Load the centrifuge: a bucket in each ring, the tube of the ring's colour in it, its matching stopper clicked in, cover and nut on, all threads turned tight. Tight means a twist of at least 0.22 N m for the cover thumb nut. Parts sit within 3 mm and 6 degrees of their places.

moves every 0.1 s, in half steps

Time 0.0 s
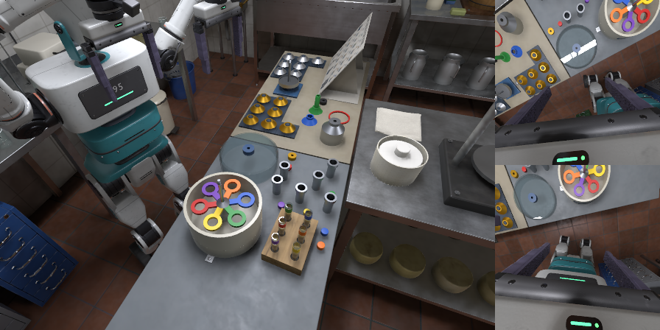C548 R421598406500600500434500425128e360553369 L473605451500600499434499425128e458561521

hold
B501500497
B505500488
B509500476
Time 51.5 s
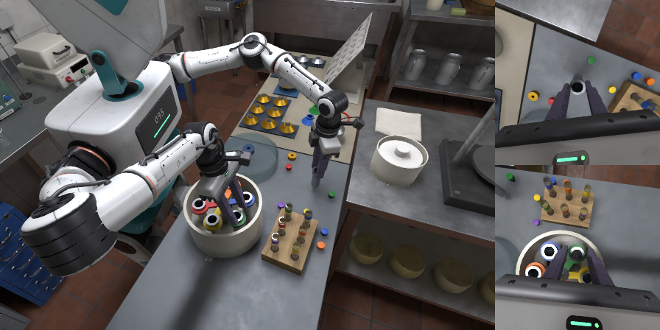C548 R486662350523597490460500408038e439579291 L546676401500600500513500401036e497597456

R559482470509512518500 L437436496
R569498468510512520500 L425440493
R571512467509512518500 L419446490
R566518467507512514500 L418450488e479452520
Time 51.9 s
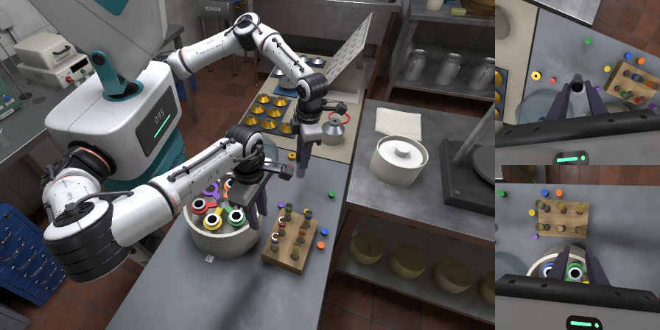C548 R500661343508600496451500413037e444585292 L531663399500600500513500401036e494587464

R552520474506510512500 L414454485
R536520482505508509500 L413456483
R522518491503506505500 L412460482
R509512495 L411462480e478464500
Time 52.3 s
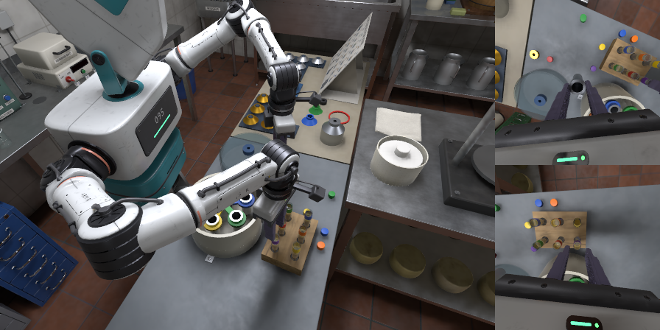C548 R509665339500600500446500416037e449590294 L512653396500600500513500401036e489577467

R502506499 L410466478e476462492
L410468476
L410472472
L411476471
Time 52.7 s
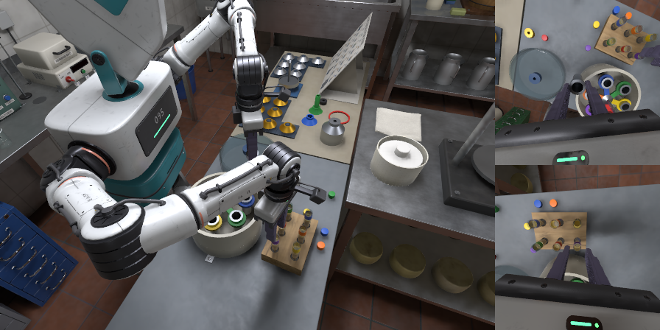C548 R509666339500600500446500416037e450590294 L491646390500600500513500401036e484570464

L412480468e476470470
L411486466
L412494464
L419502465
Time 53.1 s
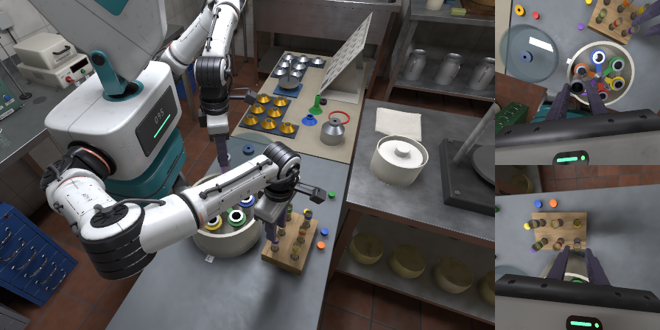C548 R509666339500600500446500416037e450590294 L472643383500600500513500401036e479564457

L439512472
L459520480
L478520488
L491514496
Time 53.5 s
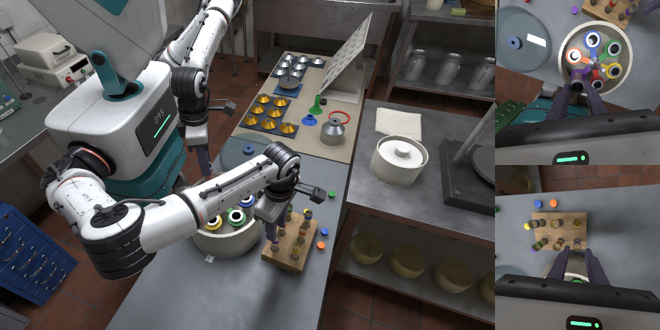C548 R509666339500600500446500416037e450590294 L461647378499600500513500401036e477563450

L497508499
hold
hold
hold
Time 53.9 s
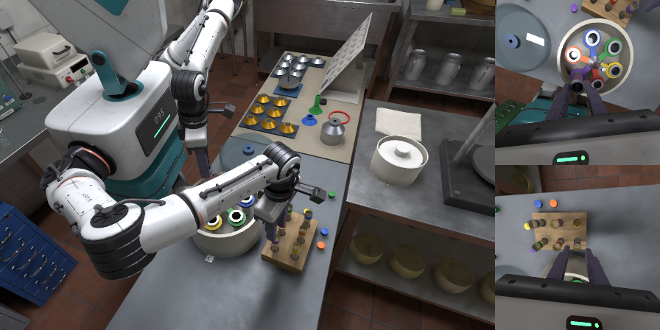C548 R509666339500600500446500416037e449590294 L461648378499600500513500401036e477563450

R500508500 L502512499e496496496
R500516500 L501528497e498500492
R500522500 L499538498e505508488
R502526499 L500544500
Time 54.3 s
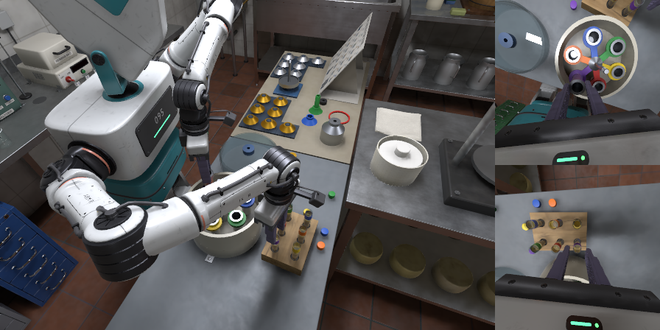C548 R509670339500600500445500416037e450591294 L461654378499600500513500401037e477564448

R500528500 L500554500499500498500
R498526501e503506501 L500560500
R500522500e503504501 L500548500
R500516500e502504499 L500534500
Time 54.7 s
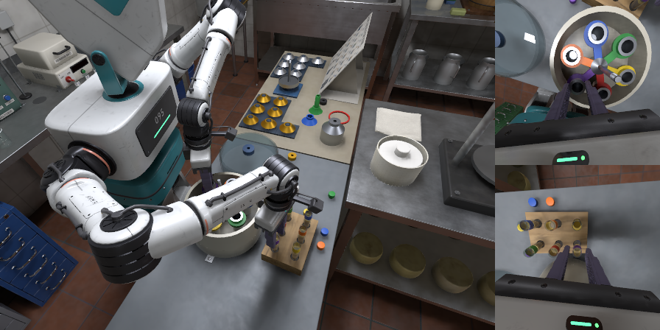C548 R509675339500600500446500416037e451593294 L461665378500600500513500401036e479567444

R500512500 L500520500
R500508500 L500512500
hold
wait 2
R502500499500500500479 L500500500500500500510
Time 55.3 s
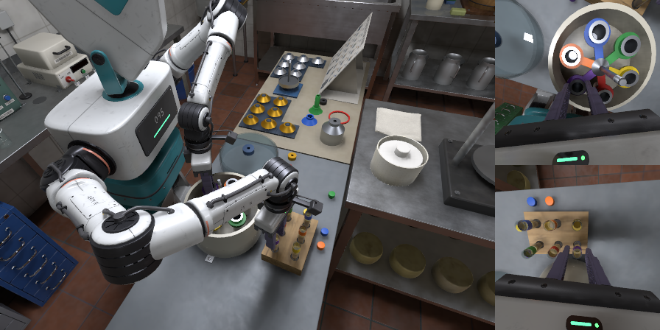C548 R509677339500600500446500416037e451594294 L461668377500600500513500401036e480568443

hold
hold
hold
hold
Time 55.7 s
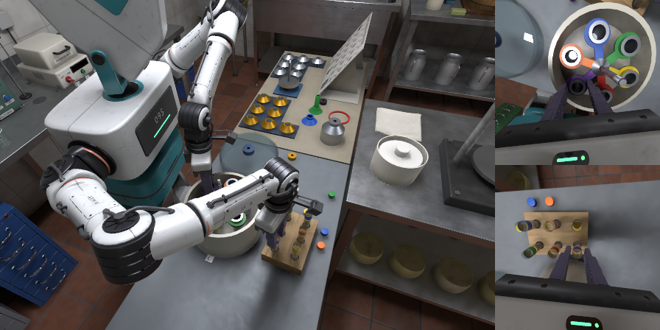C548 R509677339500600500446500416020e451594294 L461668378500600500513500401046e480568443

hold
hold
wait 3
L501482502
R500496500 L507466505500500500491
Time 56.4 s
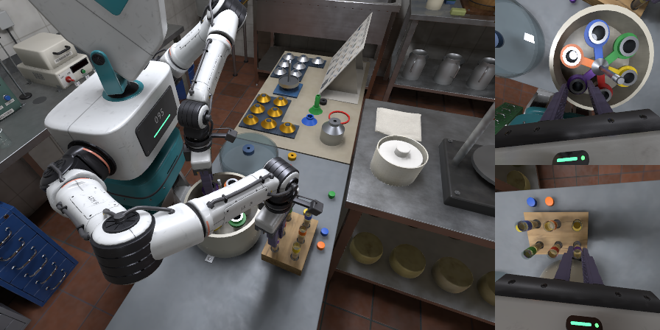C548 R509677339500600500446500416020e451594294 L461666378500600500513500401046e480567444

R498482501 L536466522501500497500
R500462500 L564474542501502493500
R501436502 L581484553501502493500e506498564
R498416505 L587494557503500492500
